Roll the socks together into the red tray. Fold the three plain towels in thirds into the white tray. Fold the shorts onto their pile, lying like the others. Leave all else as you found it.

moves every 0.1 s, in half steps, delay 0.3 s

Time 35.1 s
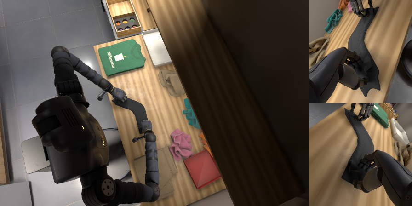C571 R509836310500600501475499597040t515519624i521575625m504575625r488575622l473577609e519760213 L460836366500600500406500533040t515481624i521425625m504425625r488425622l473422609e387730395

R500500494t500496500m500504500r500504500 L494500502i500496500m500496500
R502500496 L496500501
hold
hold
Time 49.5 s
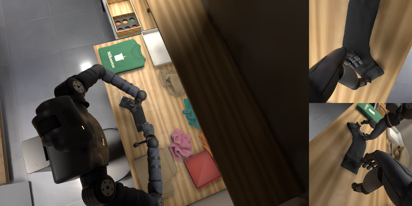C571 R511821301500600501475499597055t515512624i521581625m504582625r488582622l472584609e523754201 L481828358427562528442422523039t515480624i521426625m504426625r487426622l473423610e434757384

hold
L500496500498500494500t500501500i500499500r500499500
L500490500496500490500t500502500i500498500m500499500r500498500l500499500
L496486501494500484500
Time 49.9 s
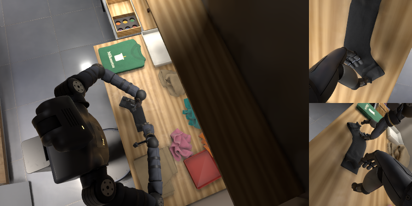C571 R511821301500600501475499597055t515512624i521581625m504582625r488582622l472584609e523754201 L481828358428564527441423523039t515480624i521426625m504426625r487426622l473423610e433757385

L493484501491502481500t500503500i500498500m500498500r500498500l500498500
L491482502490502477500
L491480502488500474500t501503500i500498500m500497500r500497500l500497500
L490482504488500474500i500498500
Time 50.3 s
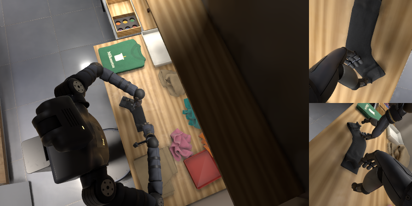C571 R512821301500600501475499597055t515512624i521581625m504582625r488582622l472584609e523754201 L481826358433569526435428525041t515481624i521425625m504425625r487424622l473422610e429755387

L488484505489500472500t500503500i500497500m500497500r500497500l500497500
L488490505489500472500
L488494505488502474500t500503500i500497500m500497500r500497500l500497499
L487496506488502474500
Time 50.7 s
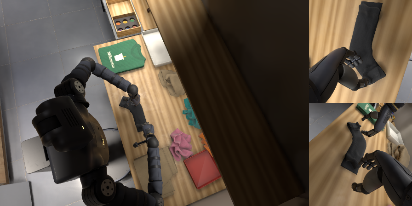C571 R511821301500600501475499597055t515512624i521581625m504582625r488582622l472584609e523754201 L480823359447582520424443531047t515484624i521423625m504422625r487421622l473420610e418750392

L486498505489500472500t500503500i500497500m500497500r500497500l500497500
L484498506488500471500
L484500506486500472500t500503500i500497500m501497500r500497500l500497500
L482500507488500474500
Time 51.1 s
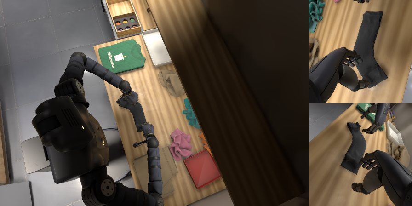C571 R511821301500600501475499597055t515512624i521581625m504582625r488582622l472584609e523754201 L478821359466593514414463536053t515487624i521419625m504419625r487418622l473416609e406742396

L482498507489500472500t500503500i500497500m500497500r500497500l500497500
L481498509489500472500t500503500i500497500m500497500r500497500l501500500
L480500507488502474500t500503500i500497500m500497500l500498500
L481500506489502475500t500503500i500497500m500497500r500497500l500498499
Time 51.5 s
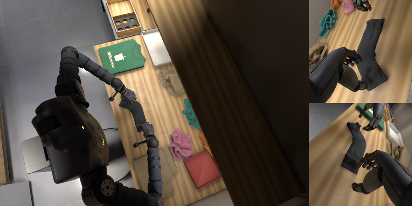C571 R511821301500600501475499597055t515512624i521581625m504582625r488582622l472584609e523754201 L475821361486599505409485538059t515490624i521416625m504416625r487415622l472413609e397733398

L482500507490500477500t500503500i500497500m500497500
L486500505493500482500l500498499
L490500504494500490500m500499500l500500501
L496500501498500494500
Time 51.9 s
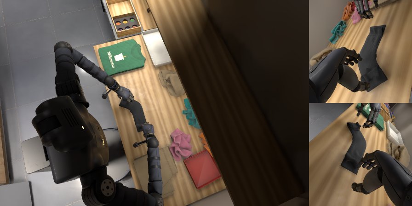C571 R511821301500600501475499597055t515512624i521581625m504582625r488582622l472584609e523754201 L472821362506600497408506539066t515493624i521413625m504412625r487412622l472410609e391725399

Ll501500500
Ll500499500
L500500500
Lt500499500i500501500m500501500r500501500l499499500
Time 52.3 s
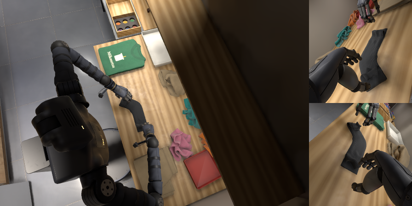C571 R511821301500600501475499597055t515512624i521581625m504582625r488582622l472584609e523754201 L470821363515599493409517539070t515495624i521411625m504411625r487411622l472410609e388723399

L498506501498498501500
L496512501500498503500t500497500i500504500m500504500r500503500l500503501
L491518502502496506500t501489500i499505500m500502500
L489524502504494507500t500496500i500503500m500503500
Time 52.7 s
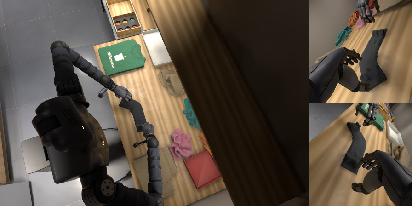C571 R511821301500600501475499597055t515512624i521581625m504582625r488582622l472584609e523754201 L470821362515599493409517539070t515495624i521411625m504411625r487411622l472409609e388723398

L489528502504494507500t500492500i500504500m500503500r500503500l500503500
L491532502502496506500t501483498i500510499m500507499r500504500l500504500
L494534502t500499500i500501500m500501500l500502499
L498534501501498502500t500494500i500505500m500504500r500503500l499500498
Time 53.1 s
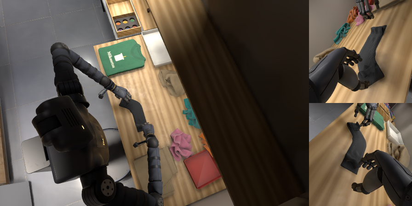C571 R512821301500600501475499597055t515512624i521581625m504582625r488582622l472584609e523754201 L468825363512599495408513536059t515488624i521415625m504414625r487413622l472412610e387726397

L500532500501500502500t499509501i500498501m500501501l500501499
L499528498i500499500l499498499
L500520500501500502500t500506500i500498500l500498499
L500516500t500502500
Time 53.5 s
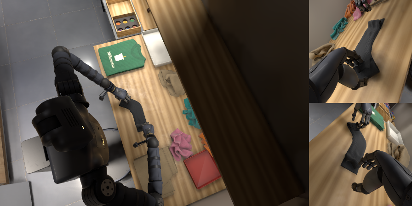C571 R512821301500600501475499597055t515512624i521581625m504582625r488582622l472584609e523754201 L467832363509600496406510534047t515481624i521420625m504418625r487417622l473418611e387731395

Ll500500499
hold
hold
hold
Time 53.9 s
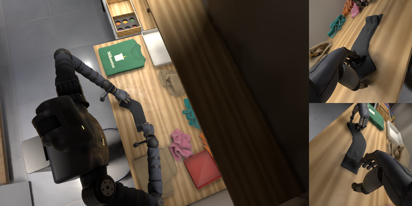C571 R511821301500600501475499597055t515512624i521581625m504582625r488582622l472584609e523754201 L467837363508600497406509534052t515487624i521420625m504419626r487419622l473417609e389735394

L500502500t500499500i500501500m500501500r500502500l500501500
Lt500497500i500503500m500503500r500504500l500503500
L502502499499500498500t501489499i500505499m500503499r500506500l500506500
L504502499t502477496i500511499m500506499r500505500
L504502499499500498500t503466491i499518497m500510498r500505500l500505500
Lt503463485i499523494m500514497r500506500l500505500
L502500499t502475490i500518495m500513498r500508500l500508500
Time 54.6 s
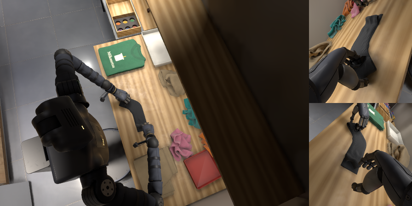C571 R511821301500600501475499597055t515512624i521581625m504582625r488582622l472584609e523754201 L467837363508600496407509534043t516480624i521423625m504422625r487423622l473421609e389735394

L503500497t501488495i500512497r500507500l500507500
L506500498t500496499i500508498m500503500r500503500l500504500
Lt498509504i500502500m500499501l500500501
L504500499t497518506i500497502m500496502r500498500l500498500
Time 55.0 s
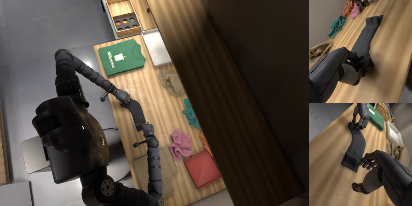C571 R511821301500600501475499597055t515512624i521581625m504582625r488582622l472584609e523754201 L468837363509600496407510534005t518455618i521435624m504435623r487431622l472429609e389735394

L506500498t498517505i500498502m500498502r500500499l500499500
L506498498503500503500t498513503i500497501m500498502
L506498498504500507500t500502501i500501500m500501501r500502500l500502500
L506500498504500510500
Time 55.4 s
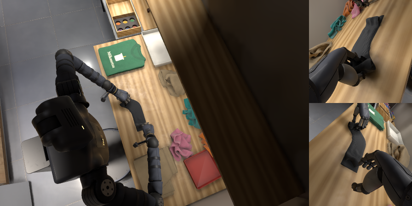C571 R511821301500600501475499597055t515512624i521581625m504582625r488582622l472584609e523754201 L469837363509600496407510534018t516467623i521434625m504434624r487432622l472430609e390736394

L506498498505500512500t500495499i500503500m500502500r500503500l500503500
L506498498505500514500t501486496i500506498m500503499r500507500l500507500
L506498498505500514500t502476492i500511497m500505498
L506498498505500514500t504469487i499515494m500508497
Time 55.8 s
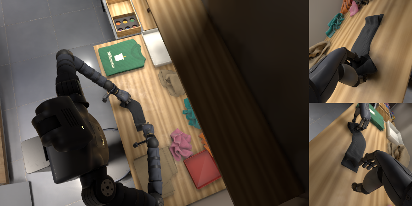C571 R511821301500600501475499597055t515512624i521581625m504582625r488582622l472584609e523754201 L470837362503600498406504534022t515473625i521435625m504436625r487434622l472432609e391736394

L506498498506500516500t504472486i499515494m500508497
L506498498506500516500t504473486i499516494m500508497r500502500l500502500
L506500498506500516500t504472485i500518493m501508497
L506500498506500516500t504474487i500518494r500502500l500502500
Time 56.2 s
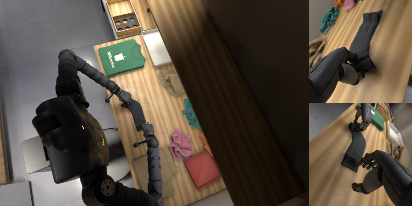C571 R511821301500600501475499597055t515512624i521581625m504582625r488582622l472584609e523754201 L471836362493600502406492534005t516459621i520439624m504439624r487440622l472438609e394737395

L506498498506500516500t503476488i500517494r500502500l500502500
L506498498507500518500t503477489m500508498
L506498498509500519500t502479490i499515495r500502500l500502500
L506500498508500522500t502479491m500507498
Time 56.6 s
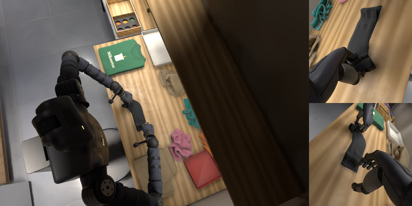C571 R511821301500600501475499597055t515512624i521581625m504582625r488582622l472584609e523754201 L471836362481598506408480534004t516459622i521439625m505440624r487442622l472440609e397740394

L507500496508502522500t502479491r501502500
L506500498508502522500t502480492i498513496l501501500
L506500498510500523500
L506500498510500523500t502481492m500506498r500502499l500501500
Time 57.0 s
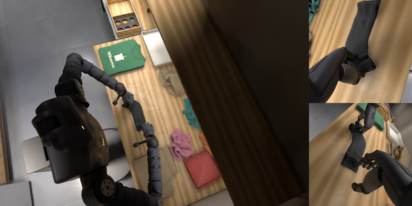C571 R511821301500600501475499597055t515512624i521581625m504582625r488582622l472584609e523754201 L472836361466593512412464532004t516460623i522440625m504441624r487444622l472442609e402744393

L506500498507500520500t501483493i499512496l500501500
L504502499506500516500t501485494i500510497m500505499l500501500
L503502500505500512500t501487495i500509497m500504499r500501500
L500500500502500506500t501489496i500508497l500501500
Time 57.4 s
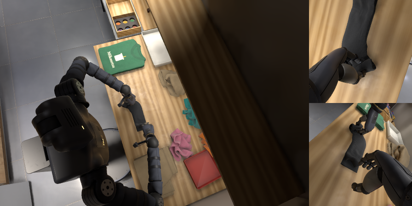C571 R511821301500600501475499597055t515512624i521581625m504582625r488582622l472584609e523754201 L473835361451586518420448530004t516461623i521441625m504442624r488445622l472443609e410749391

Lt500491497i499507498m500503499r500501500
Lt500492498i499505499
Lt500494499i500504499m500502500
Li500504499r500501500
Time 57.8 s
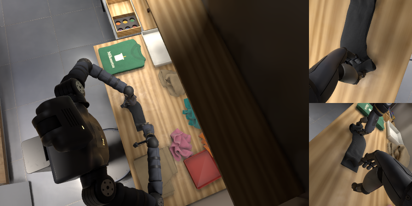C571 R512821301500600501475499597055t515512624i521581625m504582625r488582622l472584609e523754201 L473835361445581520424442528005t516462624i521441625m504442625r488446622l472445609e414752390

Lt500495499l500501500
Lt500497499i500503499r500502500
L502500499500500503500
L502500499502500506500t500497499
L506500498505500509500t500497499i500502500m500501500
L509498498505500512500
L510496496506500516500
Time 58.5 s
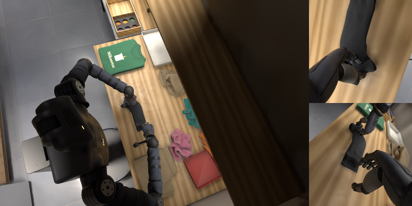C571 R511821301500600501475499597055t515512624i521581625m504582625r488582622l472584609e523754201 L473835361444581520424441528007t516464625i521442625m504443625r487448622l472446609e414752390

L510498496506500519500t499497499
L510498496506500519500
L510498496507500518500
L510500496509500519500
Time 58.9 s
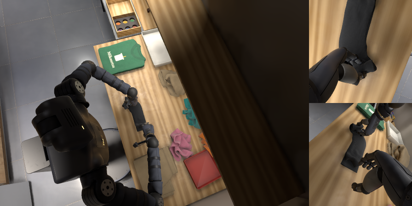C571 R511821301500600501475499597055t515512624i521581625m504582625r488582622l472584609e523754201 L474834360436574523431432526007t516464625i521441626m504443626r488448622l472446609e420754388

L510500496509500519500
L510502494508500522500
L512502495510500523500
L512500495508502522500
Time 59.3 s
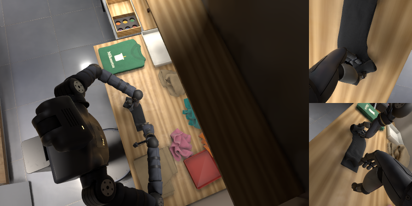C571 R511821301500600501475499597055t515512624i521581625m504582625r488582622l472584609e523754201 L476834360427563526441422522007t515465625i521442626m504443625r488448622l472446609e428758385

L510502496507502520500
L510502496505500514500
L510502496504500507500l500501500
L509502498500500500500t500497499m500498500r500499500l500499500
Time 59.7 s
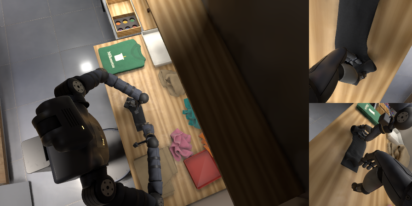C571 R512821301500600501475499597055t515512624i521581625m504582625r488582622l472584609e523754201 L478833359418548530455412517007t515465625i521442626m504444625r488448622l472446609e438760380

L507502496498500494500t500498499i500501499m500497500r500496500l500496500
L507502496495500488500t500500499i500499500m500495501r500493500l500494500
L506500498494500484500m500496501r500494500l500494500
L506500498494500484500t500501500i499498500m500495501r500495500l500495500
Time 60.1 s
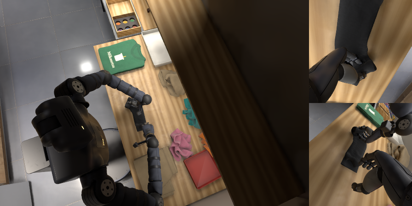C571 R511821301500600501475499597055t515512624i521581625m504582625r488582622l472584609e523754201 L480833359416544531458410516007t515465625i521442626m504445625r488448622l472446609e443761377

L506498498494500484500m500495500r500497500
L507498496493500482500t500501500m500495500r500498500l500498500
L506498498491500481500t500501500i500499500m500495501r500498500l500498500
L506496498492500478500m500495501
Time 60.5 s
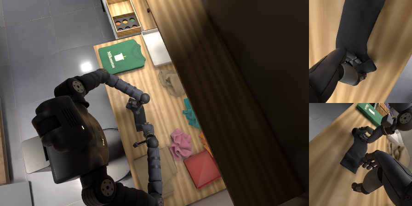C571 R511821301500600501475499597055t515512624i521581625m504582625r488582622l472584609e523754201 L482833358421554529449416519011t515467624i521440626m504442625r488440622l472438609e440761379

L504496499492500478500t500501500i500499500m499495501l500498500
L503498497490500477500r500499500l500499500
L506498498490500477500t500501500i500499500r500499500l500499500
L504496499492500478500t500501500r500499500
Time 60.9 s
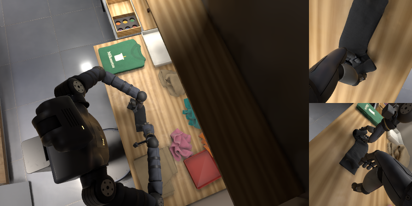C571 R511821301500600501475499597055t515512624i521581625m504582625r488582622l472584609e523754201 L483833357431567526437426523015t515468624i521439626m504437625r488438622l472436609e434759382

L504496499492500478500t500502500i500498500m500498500r500498500l500498500
L503498497492500478500m501501500
L502498499492500478500t500502500i500498500m501501500r500498500l500498500
L503496500492498478500
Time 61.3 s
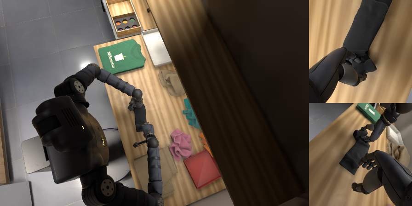C571 R512821301500600501475499597055t515512624i521581625m504582625r488582622l472584609e523754201 L485833357443579521426439528018t515469624i521438626m503435626r487437622l472435609e426758385

L504496499490498479500t500502500i500498500m500499500r500499500l500499500
L502496499491500481500r500499500l500499500
L502496499494500481500r500499500l500499500
L502498499495500486500t500501500r500499500l500499500
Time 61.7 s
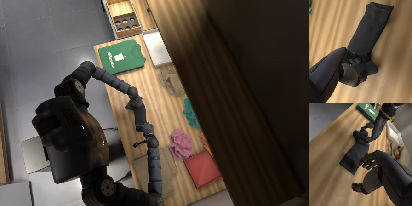C571 R511821301500600501475499597055t515512624i521581625m504582625r488582622l472584609e523754201 L486833356455588516417452530020t515471624i521436626m504435626r487435622l472433609e419755387

L502498499496500490500
L500498500498500494500
hold
L500500500
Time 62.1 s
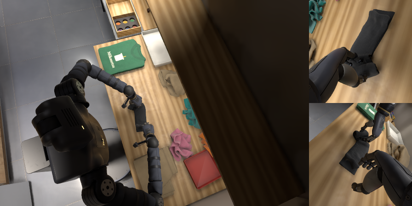C571 R511821301500600501475499597055t515512624i521581625m504582625r488582622l472584609e523754201 L487832356467594512412465532023t515472624i521434626m504434626r487434622l472432609e413753389

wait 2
L500492500497500497500t500501500i500498500m500498500r500498500l500498500
L498482501498500494500t500504500i500496500m500496500r500496500l500496500
L496472501496500490500i500496500m500496500r500496500l500496500
L493468501494500484500r500497500l500497500
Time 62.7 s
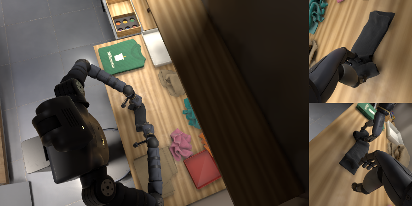C571 R511821301500600501475499597055t515512624i521581625m504582625r488582622l472584609e523754201 L487832356470595511411468533024t515473624i521434626m504434626r487433622l472432609e412752389

L487472503493500480500t500506500i500495500m500495500r500495500l500494500
L483478505490502477500t500503500i500497500m500497500r500497500l500497500
L478484506489504475500t500508500i500492500m500492500r500492500l500492500
L473488508488506474500t500503500i500497500m500497500r500497500l500498500
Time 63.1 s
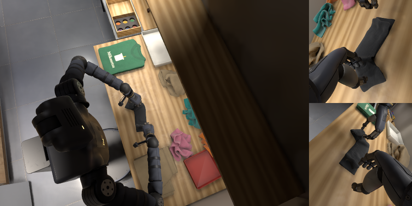C571 R512821301500600501475499597055t515512624i521581625m504582625r488582622l472584609e523754201 L487826356479598507408478534032t515476624i521430626m504430626r487429622l472427609e407748392

L468492506488508474500t500509500i500491500m500491500r500491500l501494500
L468494506489508475500t501503500i500498500m500498500r500498500l500498500
L473496505491506481500t501508500i500493500m500493500r500493500l501495500
L480498504494506487500
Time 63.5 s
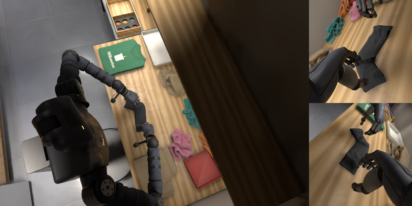C571 R511821301500600501475499597055t515512624i521581625m504582625r488582622l472584609e523754201 L483823357496600501407496537045t514483624i521423626m504423626r487422622l472420609e398739395

L491500502t500504500l500497500
Ll500497500
hold
hold
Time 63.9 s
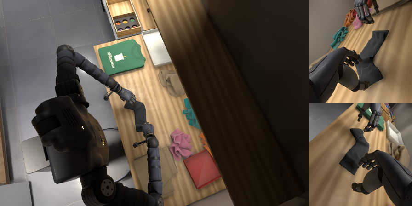C571 R511821301500600501475499597055t515512624i521581625m504582625r488582622l472584609e523754201 L477822358511599494410512542060t515491624i521416626m504416626r487415622l473415609e393730398

L495504504499498498500t500498500i500502500m500502500r500502500l500502500
L491508508499496498500t500492500i500503500r500506500l500506500
L486516512500494497500t500496500i500502500m500503500r500503500l500502500
L488520513500492497500t500495500i500504500m500505500r500505500l500503500
L485526513499492498500t500496500i500504500m500505500r500505500l500503500
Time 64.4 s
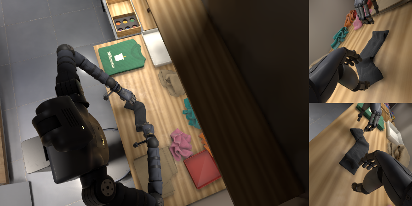C571 R511821301500600501475499597055t515512624i521581625m504582625r488582622l472584609e523754201 L477823358511599494410513542061t515491624i521415626m504415626r487415622l473413610e393730398

L488528511499494498500i500508500m500506500r500505500l500507500
L492530507t500496500i500505500m500506500r500506500l500503500
L498532504t500496500i500506500m500506500r500506500l500503500
L501530502t500496500i500506500m500506500r500505500l500503500
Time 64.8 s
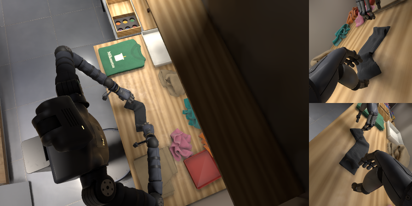C571 R511821301500600501475499597055t515512624i521581625m504582625r488582622l472584609e523754201 L474827361513599494408515537049t515485624i521420626m504421626r487421622l473418610e390731396

L502528499501500502500t500496500r500503500
L500522500t500496500l500503500
L500516500t500491499i500506499m500503499r500507500l500510500
L500508500t500498500i500500499m500500499r500501500l500503500
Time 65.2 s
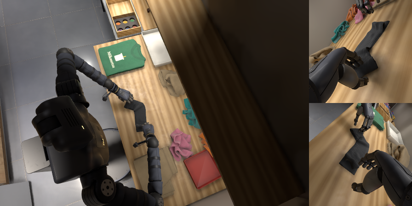C571 R512821301500600501475499597055t515512624i521581625m504582625r488582622l472584609e523754201 L474834362514599494408515536037t515480624i521428626m504428626r487428622l473423610e392735395

Lr500499500
hold
Lm500499501
Li500499501
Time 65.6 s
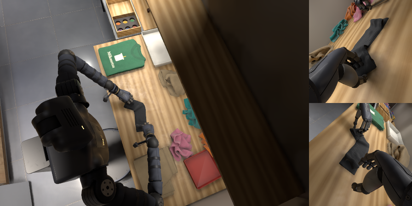C571 R511821301500600501475499597055t515512624i521581625m504582625r488582622l472584609e523754201 L474837361514599494408515536027t515474624i521432625m504432625r487433622l472430610e393737394

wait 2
Li501500500
hold
L500502500t500497499i500502499r500505500l500505500
L502502499t500489498i499506499m500502500
L503502497t500499500i499500500m500499500
Lt501488497i500506499m500503499
L503502500t503475490i500514496m500507498r500502500l500502500
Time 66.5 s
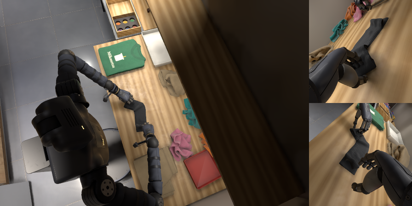C571 R511821301500600501475499597055t515512624i521581625m504582625r488582622l472584609e523754201 L474837362514599494408515536029t515475624i521431625m504431625r487431622l473429610e393737394

L504502499t505463482i500521493m500511497
L503502497t503473485m500510497r500503500l500503500
L503502497t503478488i499517494m500508498r500503500l500503500
L503502497t503479488i498519493m500508498r500503500l500503500
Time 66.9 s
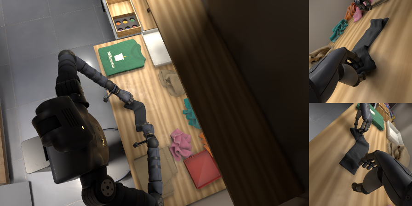C571 R511821301500600501475499597055t515512624i521581625m504582625r488582622l472584609e523754201 L475837361514599494408515536008t516460621i521438624m504435624r487436622l473434610e393738394

L503504497t503478488i498520493m501509498r500503500l500503500
L503504497t503477487i499521492m501509497r500503500l500503500
Lt503476486i499522491m501509496r500503500l500503500
L502502499t503475486m500510496r500503500l500503500
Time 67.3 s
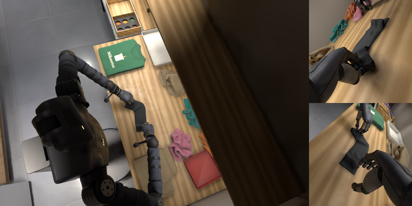C571 R511821301500600501475499597055t515512624i521581625m504582625r488582622l472584609e523754201 L476837361513599494408515536000t517453618i521438624m504439623r487439622l472437610e394738394

Li498522491
L502504499i500523491
L500504500t504475485r500501500l500501500
Li500524490m501510496r500501500
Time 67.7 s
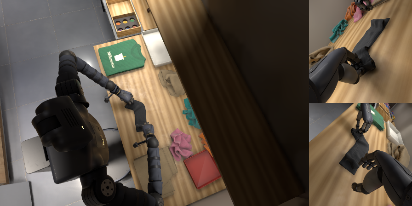C571 R511821301500600501475499597055t515512624i521581625m504582625r488582622l472584609e523754201 L476837361513599494408515536000t516452619i520438625m504441624r487443622l472441610e394738394

Lt504474484r500502500l500501500
Li499524490
Lm500510496l500501500
Lt503473484i498524490
Lt503475485
Lt502476487i497522491r500501499l500501500
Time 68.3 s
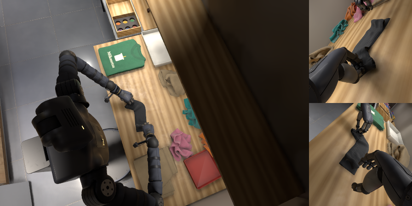C571 R511821301500600501475499597055t515512624i521581625m504582625r488582622l472584609e523754201 L476837361513599494408515536000t517453620i521439625m505442624r487445622l472443610e394739394

Lt502478488i492517493m501509496r500502500l500502500
Lt501485493i492513495m500507497
Lt502487494m500507498
Lt503488495i497514495
